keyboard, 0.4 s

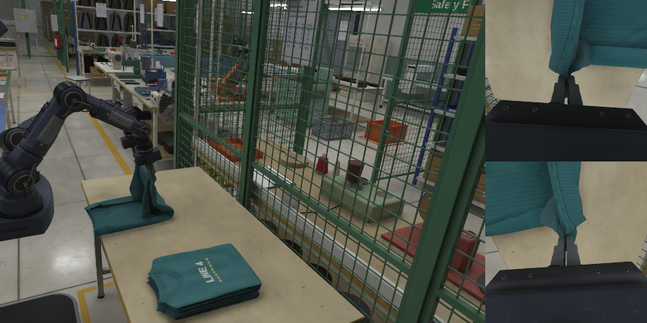R -352 672 1519, 18 98 10, 85 -21 48, 3. L -469 672 1727, 18 98 10, -85 21 -48, 4. Base. Camera 904, 3 35 94, 100 -8 0

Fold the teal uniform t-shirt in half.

R> a35 f32 s15 i4 l7 x3 L> a37 f31 s14 i4 l7 x2
